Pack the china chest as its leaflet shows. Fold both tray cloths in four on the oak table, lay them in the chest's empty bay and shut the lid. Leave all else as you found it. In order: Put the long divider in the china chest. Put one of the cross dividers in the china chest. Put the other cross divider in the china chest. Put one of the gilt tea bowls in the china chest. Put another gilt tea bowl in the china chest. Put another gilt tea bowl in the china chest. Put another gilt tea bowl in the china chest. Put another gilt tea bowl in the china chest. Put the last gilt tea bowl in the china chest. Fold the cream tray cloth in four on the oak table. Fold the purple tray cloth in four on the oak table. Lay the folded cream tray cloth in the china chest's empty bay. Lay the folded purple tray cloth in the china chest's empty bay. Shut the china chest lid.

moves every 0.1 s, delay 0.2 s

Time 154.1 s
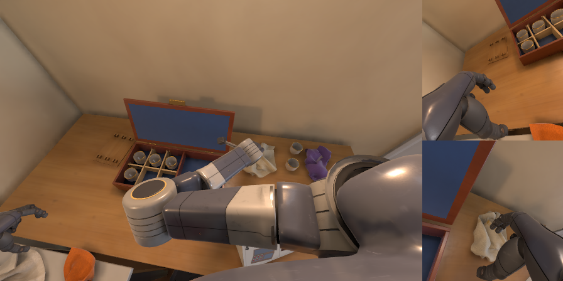C554 R543658341499600500552501586077t515500624i524592625m507592626r490540566l479539559e477581267 L370639266500600500513500401073t515497624i524410626m507409625r490460566l479461559e392549176 E481553

R544500506500514499500e513499539
R543501505501514499500e516501537
R543503504501512500500e519505535
R544504504500511500500e522507534
R544505504500510500500e525510531
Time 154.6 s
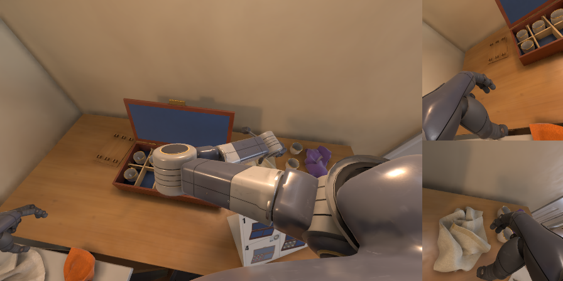C554 R566658344500600500573500568077t515500624i524592625m507592626r490540566l479539559e484582288 L370639266500600500513500401073t515497624i524410626m507409625r490460566l479461559e392549176 E481553

R544506503500509500500e527511529
R543506503500508500500e528510527
R542507502500507500500e529508525
R539508502501507499500e529507522
R535510502501507499500
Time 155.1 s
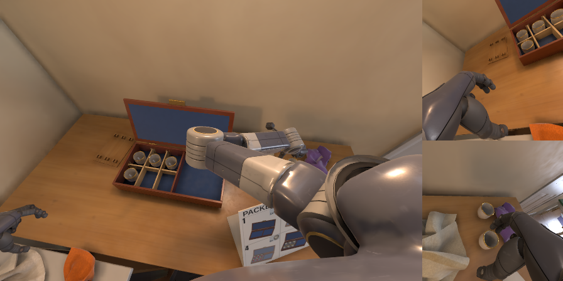C554 R590661347499600499584501554077t515500624i524592625m507592626r490540566l479539559e498587306 L370639266500600500513500401073t515497624i524410626m507409625r490460566l479461559e392549176 E481553

R527512502500505500500
R520514501500503500500
R512514500
R505512499501501500500
R502509499
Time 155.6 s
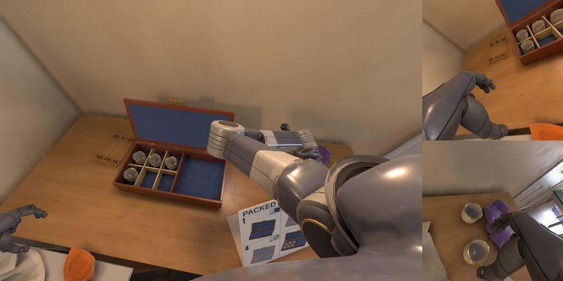C554 R605668348500600499589501546077t515500624i524592625m507592626r490540566l479539559e512591315 L370639266500600500513500401073t515497624i524410626m507409625r490460566l479461559e392549176 E481553

R501506500
hold
R501501499
hold
hold
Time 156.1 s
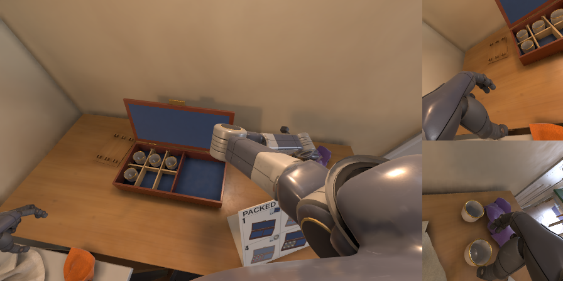C554 R606672348500600500589500545077t515500624i524592625m507592626r490540566l479539559e514594315 L370639266500600500513500401073t515497624i524410626m507409625r490460566l479461559e392549176 E481553

hold
hold
R500500499
R500501499
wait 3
R500502499
R499504499
R498507498
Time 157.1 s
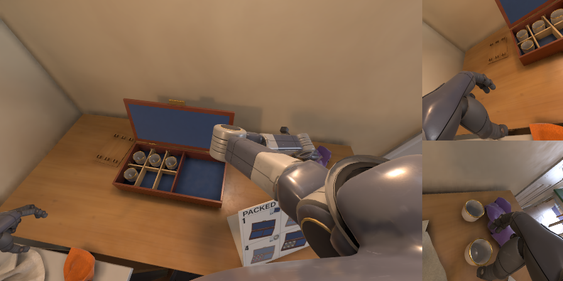C554 R606672348500600500589500545077t515500624i524592625m507592626r490540566l479539559e514594315 L370639266500600500513500401073t515497624i524410626m507409625r490460566l479461559e392549176 E481553

R498510498
R498512499
R499514499
R500514499
R501513499
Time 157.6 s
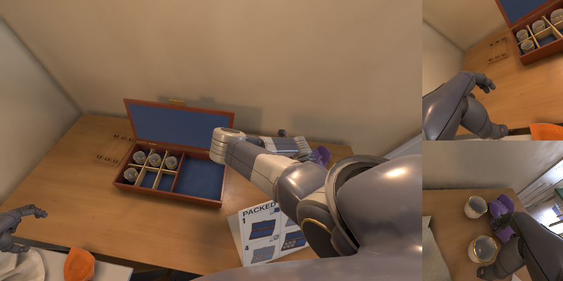C554 R604676347500600500589500545077t515500624i524592625m507592626r490540566l479539559e514596313 L370639266500600500513500401073t515497624i524410626m507409625r490460566l479461559e392549176 E481553

R500510499
R501506499
hold
hold
hold
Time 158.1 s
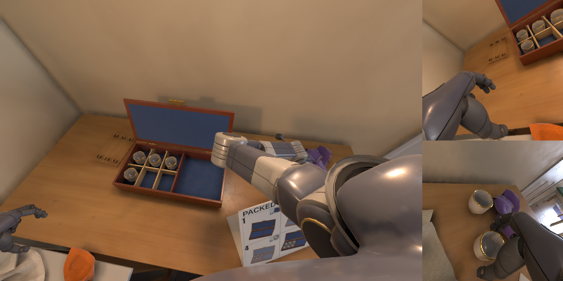C554 R604683347500600500589500545077t515500624i524592625m507592626r490540566l479539559e515599312 L370639266500600500513500401073t515497624i524410626m507409625r490460566l479461559e392549176 E481553

Rt500505500i500495500m500495500
hold
Rt500505500
Rt500505500i500495500m500495500
Rt500505500i500495500m500495500
Ri500495500m500495500
Rt500504500i500495500m500495500
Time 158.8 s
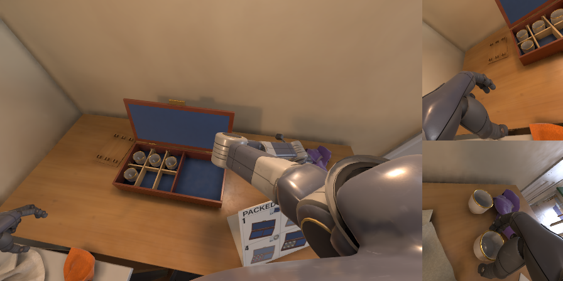C554 R604683347500600500589500545064t515507624i524586625m507586626r490540566l479539559e515599312 L370639266500600500513500401073t515497624i524410626m507409625r490460566l479461559e392549176 E481553

Rt500504500i500495500m500495500
Rt500504500i500495500m500494500
Rt500504500i500495500m500494500
Rt501500500i499500500m500499499
Rt500506500i499498500m500498499r500500499
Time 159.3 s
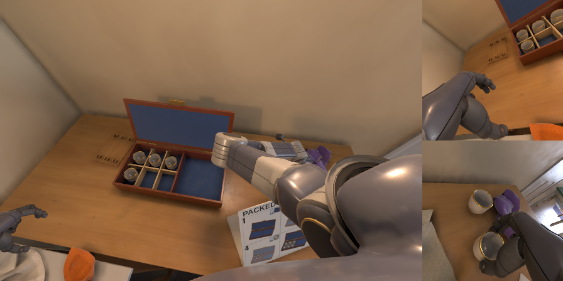C554 R604683347500600500589500545052t515512624i524579625m507579626r490540566l479539559e515599312 L370639266500600500513500401073t515497624i524410626m507409625r490460566l479461559e392549176 E481553

Rt501512499i499496499m499496498r500500497l500500497
Rt500516498i500493499m499493498l501500497
Rr500500497
Rt500515498i500492499m500492499r500500497l501501497
hold
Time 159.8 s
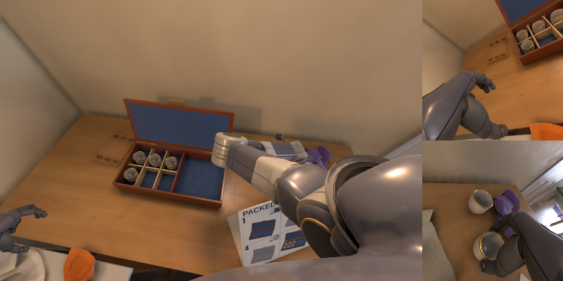C554 R604683347500600500589500545050t515513624i524578625m506578625r490540563l479539557e515599312 L370639266500600500513500401073t515497624i524410626m507409625r490460566l479461559e392549176 E481553

Rr500500497
Ri499492499r500501497l500500498
R501498499
R501496499
R500491500r500501498l500501498
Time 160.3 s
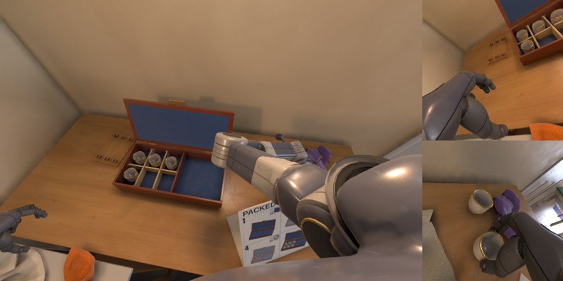C554 R604683347500600500589500545049t515514624i524578625m506578626r490540559l479540554e515599312 L370639266500600500513500401073t515497624i524410626m507409625r490460566l479461559e392549176 E481553

R500485500e496488506
R500480500e495486506
R499476499r499501499l500501499
R496475499500499500500
R490476498500498500500
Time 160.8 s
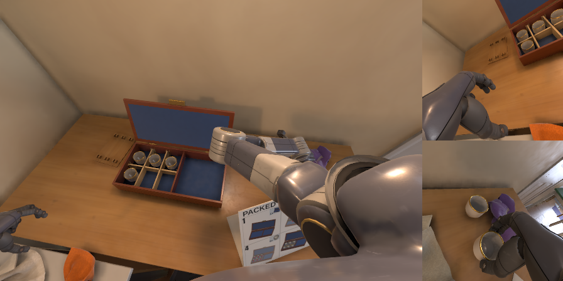C554 R604675347500600500589500545049t515514624i524578625m506578626r490541557l478541552e514596313 L370639266500600500513500401073t515497624i524410626m507409625r490460566l479461559e392549176 E481553

R483479497499497500500
R475482497500495500500
R468486496500494500500
R463489495500493500500e471489479
R461491494500492500500e471488476
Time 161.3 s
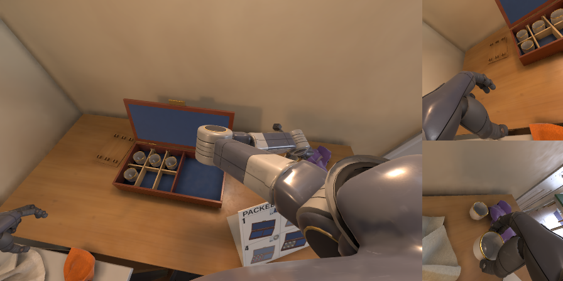C554 R594663346500600500586500551049t515514624i524578625m506578626r490542556l478542551e504590310 L370639266500600500513500401073t515497624i524410626m507409625r490460566l479461559e392549176 E481553

R460491494500491500500
R459492494499491500500
R459494494499491501500
R460495493500490501500
R460496493500489500500
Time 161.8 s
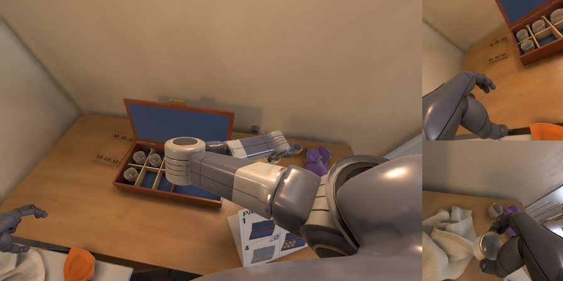C554 R571658343501600500577500564049t515514624i524578625m506578626r490542556l478542551e488584295 L370639266500600500513500401073t515497624i524410626m507409625r490460566l479461559e392549176 E481553

R459498492500488500500e484489465
R459499491500487501500
R460500490500487501500
R460500490499487501500
R460500491499486500500
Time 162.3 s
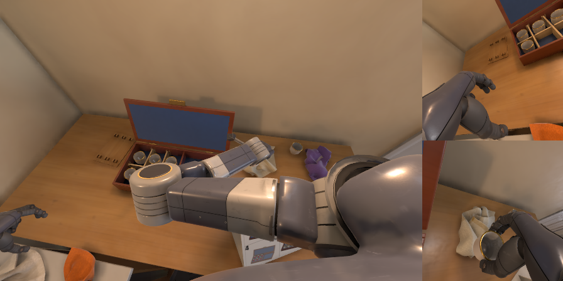C554 R548657339501600500560499580049t515514624i524578625m506578626r490542556l478542551e478579274 L370639266500600500513500401073t515497624i524410626m507409625r490460566l479461559e392549176 E481553

R460500491500486500500
R469500492500490501500
R486500496
R498500499500499500500
hold
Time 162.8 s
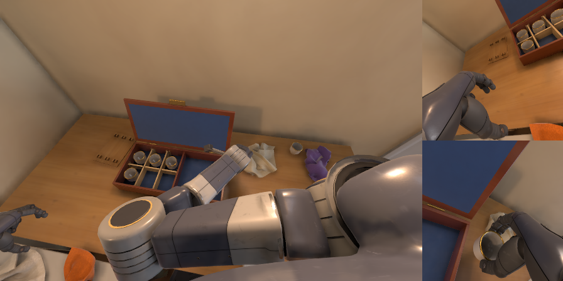C554 R528657335501600500541500591049t515514624i524578625m506578626r490542556l478542551e475575256 L370639266500600500513500401073t515497624i524410626m507409625r490460566l479461559e392549176 E481553

hold
R502499500500500501500
hold
Re502508494
Re505519485
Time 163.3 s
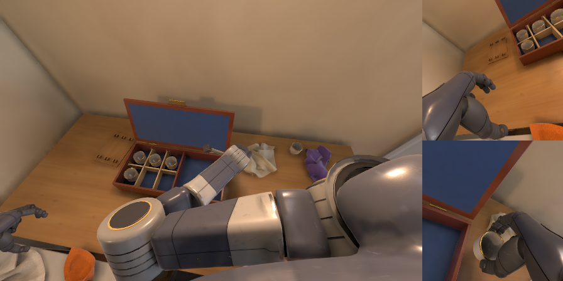C554 R528657335500600499541500591049t515514624i524578625m506578626r490542556l478542551e475575255 L370639266500600500513500401073t515497624i524410626m507409625r490460566l479461559e392549176 E481553

Re508525481
Re511527480
Re513528481
R496500498500498500500e513523481
R479500495500493500500e508508478
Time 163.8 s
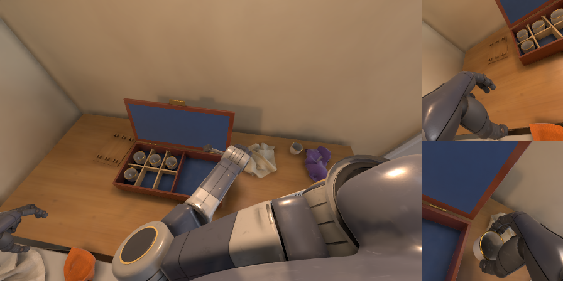C554 R528657335500600500541500591049t515514624i524578625m506578626r490542556l478542551e479586248 L370639266500600500513500401073t515497624i524410626m507409625r490460566l479461559e392549176 E481553

R464500493500489500500
R459500492500488500500
R458500493500489500500
R458500495500491501500
R458500496500492501500
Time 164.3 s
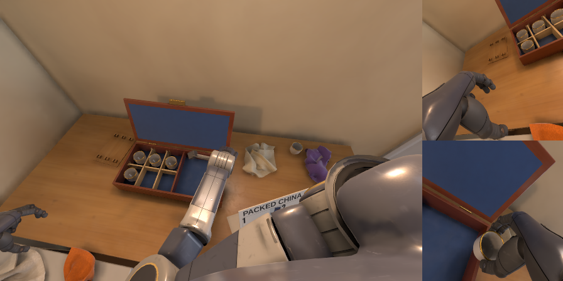C554 R512657332501600500525500597049t515514624i524578625m506578626r490542556l478542551e483588236 L370639266500600500513500401073t515497624i524410626m507409625r490460566l479461559e392549176 E481553

R459500498500493500500
R458501498500493500500
R458501498500493501500
R458501498500493501500t499515498r500501499
R459500498500494500500e498494501
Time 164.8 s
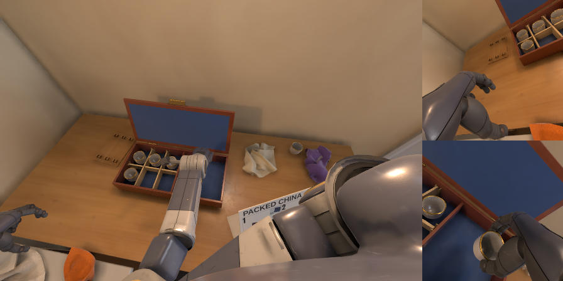C554 R487658330500600499511501599049t515514624i524578625m506578626r490542556l478542551e481581232 L370639266500600500513500401073t515497624i524410626m507409625r490460566l479461559e392548176 E481553

R459500498500494500500e499498502
R458501499500493501500e500503503
R459501498500493501500e500505504
R458500498500494501500e500505504
R458500498500494500500e499506508
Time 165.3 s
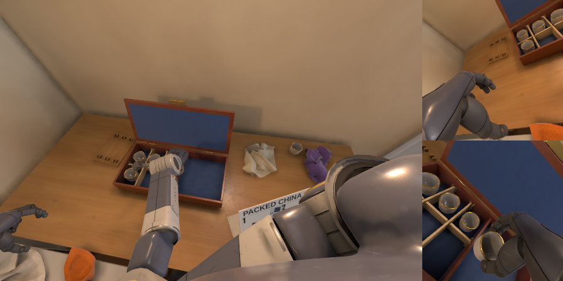C554 R463659330500600499498501600049t513514624i524578625m506578626r490543556l478542551e481580232 L370639266500600500513500401073t515497624i524410626m507409625r490460566l479461559e392549176 E481553

R459501498501493500500e498506511
R460501498500493501500t502515498
R463502499500494501500
R468503499500495500500
R475505498500496500500
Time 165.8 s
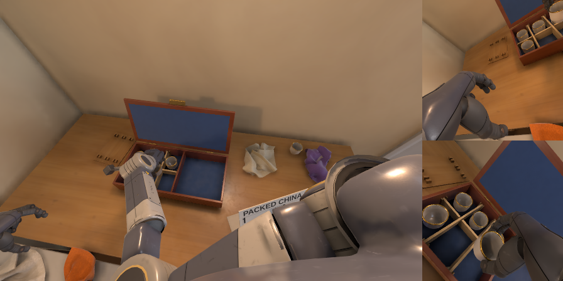C554 R440659329500600499486501599049t514514624i524578625m506578626r490543556l478542551e480583237 L370639266500600500513500401073t515497624i524410626m507409625r490460566l479461559e392549176 E481553

R482507498500497501500
R490507499
R496506499
R499505499
R501503500
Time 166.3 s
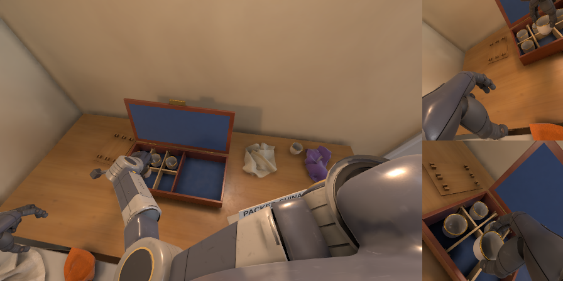C554 R429663328500600499480501598049t514514624i524578625m506578626r490543556l478542551e481587243 L371639266500600500513500401073t515497624i524410626m507409625r490460566l479461559e392548176 E481553

hold
hold
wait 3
R502498499
hold
hold
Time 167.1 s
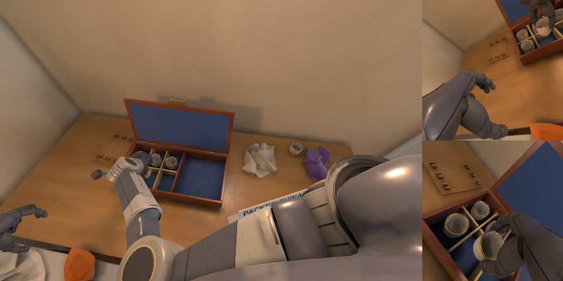C554 R428664328500600500480501598049t514514624i524578625m506578626r490543556l478542551e481588244 L371639266500600500513500401073t515497624i524410626m507409625r490460566l479461559e392548176 E481553

R501502500
R501505500e500501504
R502510499e501504504
R501515498e503508505
R502517499
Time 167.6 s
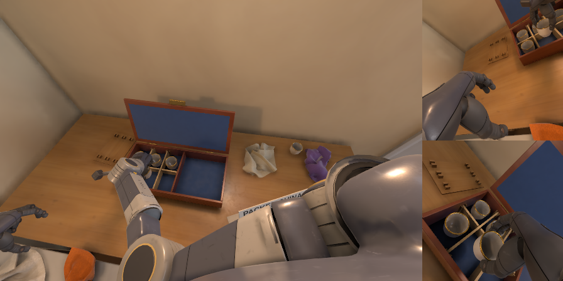C554 R428666329500600499480501598049t514514624i524578625m506578626r490543556l478542551e481589245 L371639266500600500513500401073t515497624i524410626m507409625r490460566l479461559e392549176 E481553

R501517499
R502516499
R502513499
R501510499
R501508499
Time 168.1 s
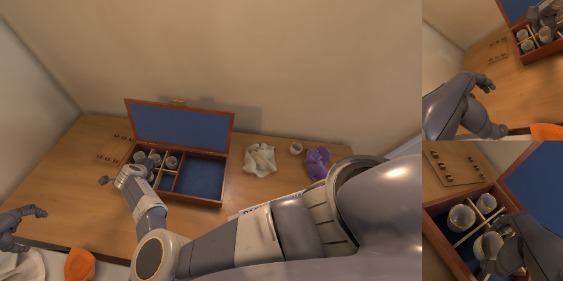C554 R429676328500600499480501598049t514514624i524578625m506578626r490543556l478542551e483594248 L371639266500600500513500401073t515497624i524410626m507409625r490460566l479461559e392549176 E481553

R502507500
R501505500
R501504499
R501502499
hold
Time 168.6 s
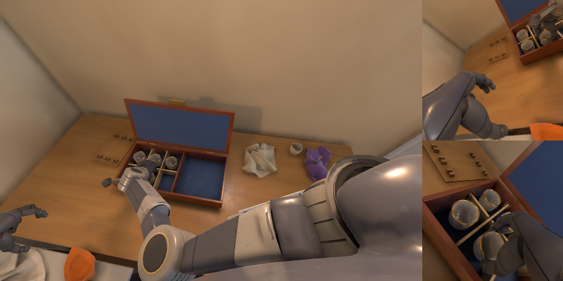C554 R428680328500600500480500598049t514514624i524578625m506578626r490543556l478542551e484597250 L371639266500600500513500401073t515497624i524410626m507409625r490460566l479461559e392549176 E481553

hold
R502500500t501511499i499494500m500494499
Rt500504500i500498500m500498500
Rt500499500i500501500m500501500
Rt500498500i500502500m500502500
Rt500497500i500504500m500504500
Rt500497500
R501499499m500503500
Rt500499500i500502500m500502500r500499504l500498504
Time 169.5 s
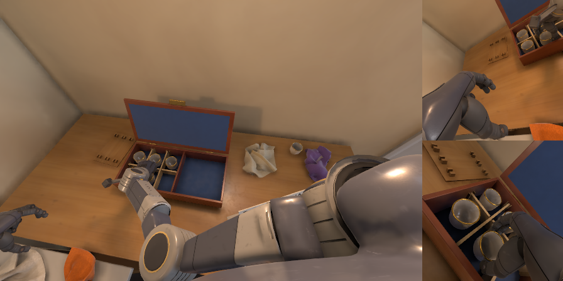C554 R429681328500600499480501598054t514511624i524580625m506580626r490543556l478542551e485598251 L370639266500600500513500401073t515497624i524410626m507409625r490460566l479461559e392549176 E481553

Rt501501500i500501500r500499503l500499503
Rr500498507l501498506
Rr500499504l501500503
Rl500500503
Rr500500502l500500502
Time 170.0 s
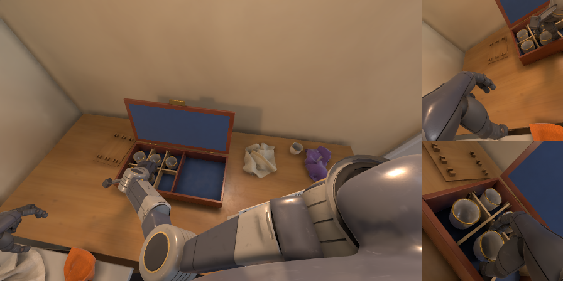C554 R428681328500600499480501598059t515510624i524583625m506583626r490541560l478540554e485598251 L370639266500600500513500401073t515497624i524410626m507409625r490460566l479461559e392549176 E481553

Rr500500502
R502497499r500500502
R502494499r500500502l501500501
R501489500
R501485499
R501481499l500499501e494487493
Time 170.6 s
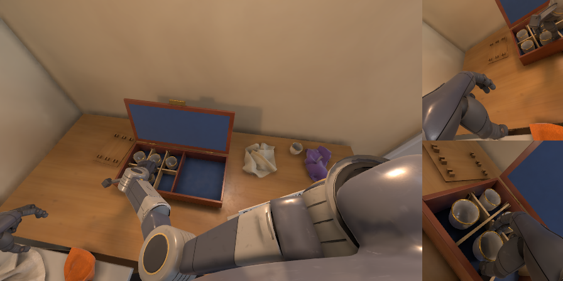C554 R429680328500600500480500598058t515510624i524583625m506583626r490541565l478540558e484597250 L370639266500600500513500401073t515497624i524410626m507409625r490460566l479461559e392549176 E481553

R501478499e493485493
R505478500e494486491
R510479500t500499500i500501500m500501500
R517481500500502500500
R525484500500504500500t500498500i500502500m500502500
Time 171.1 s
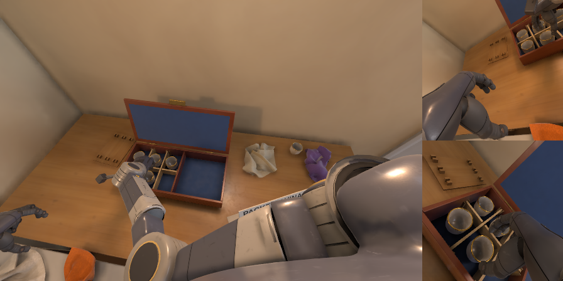C554 R429670328500600499480501598058t515510624i524583625m506583626r490541566l478539560e482591245 L371639266500600500513500401073t515497624i524410626m507409625r490460566l479461559e392549176 E481553

R533488501500504499500
R539491502500505499500t500497500i500503500m500503500e500489487
R543493502500506500500t500498500e499488489
R544494502500506500500t500497500i500503500m500503500e500489489
R545494502500506500500e500490490
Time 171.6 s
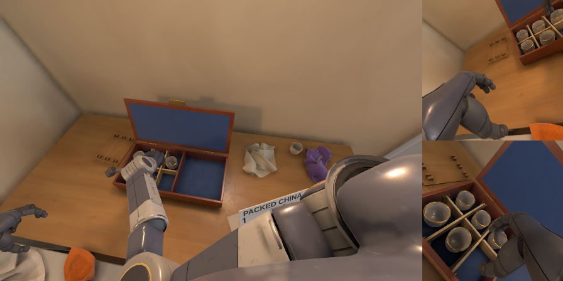C554 R444662329501600499487501599062t515508624i524585625m506585626r490541566l478539560e481584237 L371639266500600500513500401073t515497624i524410626m507409625r490460566l479461559e392548176 E481553

R545493502500506500500t500497500i500502500m500502500e499490494
R545494501500505500500t500498500e499492496
R545494501500505500500t500498500i500503500m500503500e499494498
R545494502500506499500t500498500e499496500
R545493502500506499500t500497500i500503500m500503500
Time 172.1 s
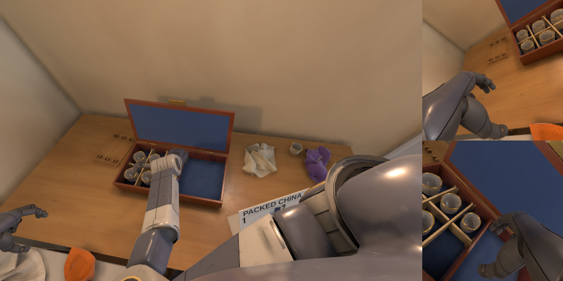C554 R468659330500600500498500600069t515505624i524589626m506589626r490541566l478539560e480579233 L370639266500600500513500401073t515497624i524410626m507409625r490460566l479461559e392549176 E481553

R545494502500506500500
R545494502500506500500t500498500i500502500m500502500
R545495504500507500500
R545496505500509500500t500499500
R545497507500510500500
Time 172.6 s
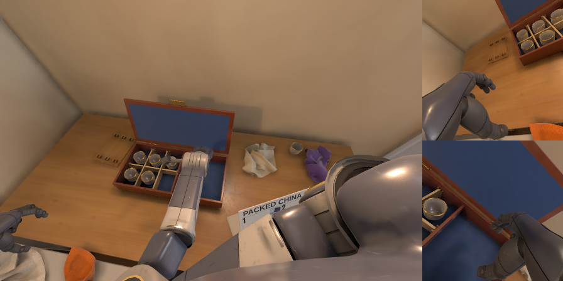C554 R492656332500600500509500600075t515502624i524592626m506592626r490541566l478539560e481580233 L370639266500600500513500401073t515497624i524410626m507409625r490460566l479461559e392549176 E481553

R544498509500511500500e496507520
R544499510500513500500
R541500510500513499500
R525500507500508499500
R508500502
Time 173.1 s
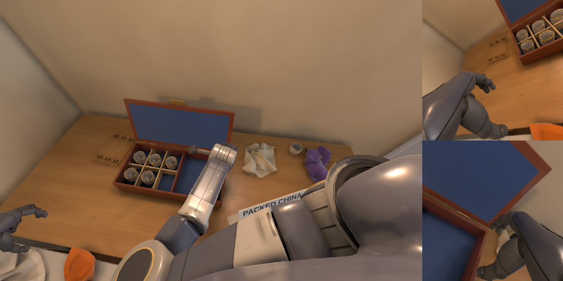C554 R516654336500600500529500596077t515501624i524593626m506593626r490541566l478539560e480586242 L370639266500600500513500401073t515497624i524410626m507409625r490460566l479461559e392549176 E481553

hold
hold
hold
hold
hold
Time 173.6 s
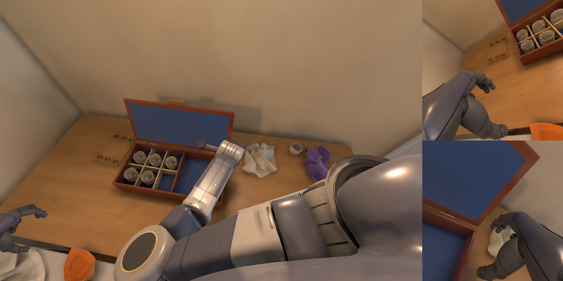C554 R523654338501600500536500593077t515501624i524593626m506593626r490541566l478539560e480587247 L370639266500600500513500401073t515497624i524410626m507409625r490460566l479461559e392549176 E481553

hold
hold
R520500505500506501500
R538501511500512501500
R544501513500514500500
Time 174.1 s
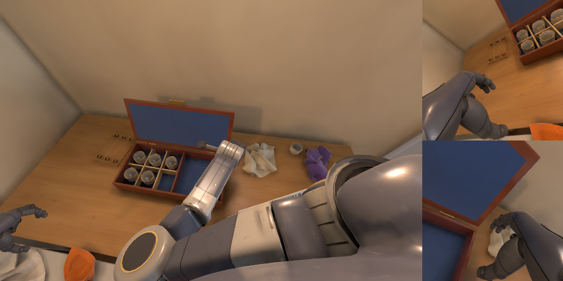C554 R523654338500600499537500593077t515501624i524593626m506593626r490541566l478539560e480587247 L370639266500600500513500401073t515497624i524410626m507409625r490460566l479461559e392549176 E481553

R544501513500514500500
R544501512501514500500
R543500512501514500500e506502539
R543500512500514500500
R543501513500513500500
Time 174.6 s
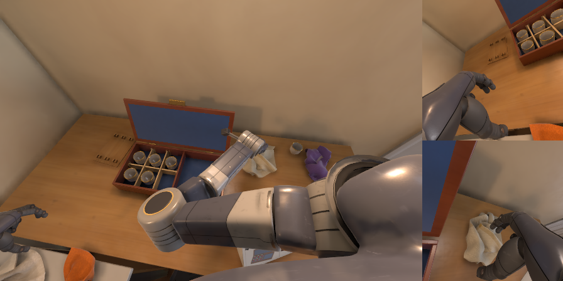C554 R547655346500600500560500580077t515501624i524593626m506593626r490541566l478539560e481592265 L370639266500600500513500401073t515497624i524410626m507409625r490460566l479461559e392549176 E481553

R543502513500512499500
R543503513500511499500
R542504514501510500500e521503537
R542505515501509500500e524502536
R541505516501507500500e527504533
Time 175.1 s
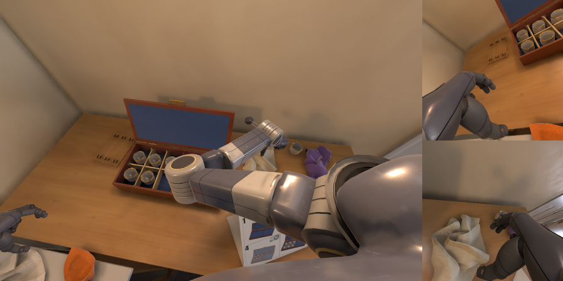C554 R570656353500600499577501563077t515501624i524593626m506593626r490541566l478539560e489594288 L370639266500600500513500401073t515497624i524410626m507409625r490460566l479461559e392549176 E481553

R541506515500506500500e529504531
R541507515500506499500e531503529
R542507516501507499500e533502527
R542507516501507500500e535501525
R540507515500506500500e536500523
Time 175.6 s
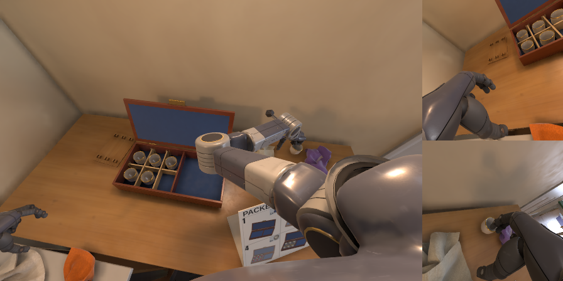C554 R593660363500600499585500552077t515501624i524593626m506593626r490541566l478539560e505595307 L370639266500600500513500401073t515497624i524410626m507409625r490460566l479461559e392549176 E481553

R537508514500506500500e534501518
R533510513501505499500e532503513
R526512509501504499500
R519514506501503500500
R511514504
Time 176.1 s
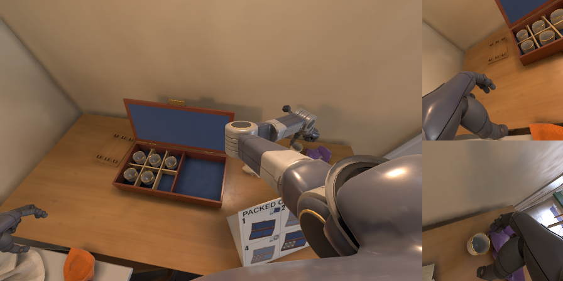C554 R613665371500600499591500542077t515501624i524593626m506593626r490541566l478539560e524595318 L370639266500600500513500401073t515497624i524410626m507409625r490460566l479461559e392549175 E481553

R505512502
R502509500
R501506499
hold
R501500499500501500500
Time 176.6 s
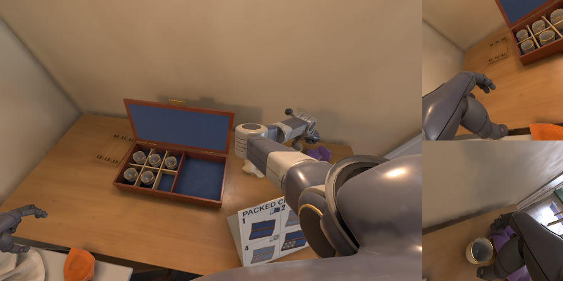C554 R617672373500600500591500541077t515501624i524593626m506593626r490541566l478539560e532599319 L370639266500600500513500401073t515497624i524410626m507409625r490460566l479461559e392549176 E481553

hold
hold
R500501499500497500500
R500502499500495500500t500501500
R500503498500492500500t500505500i499498500m500498499l501500499
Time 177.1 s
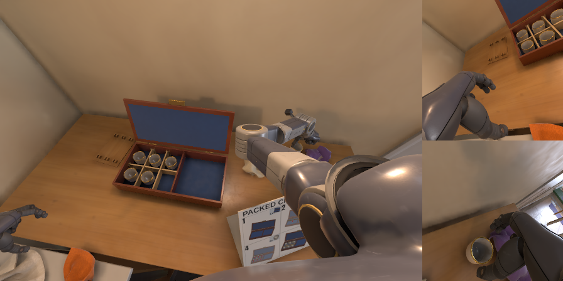C554 R617672373500600500591500540077t515501624i524593626m506593626r490541566l478539560e532599319 L370639266500600500513500401073t515497624i524410626m507409625r490460566l479461559e392549176 E481553

R500505498500489500500t500502500i500498500m500498500l501500500
R500506498500487500500t500504500i500498500m500498500e503501500
R500506499501486500500t500501500i500498500m500498500e505502500
R500506499501486500500t500504500m500498500
R500507498500487500500t501500500
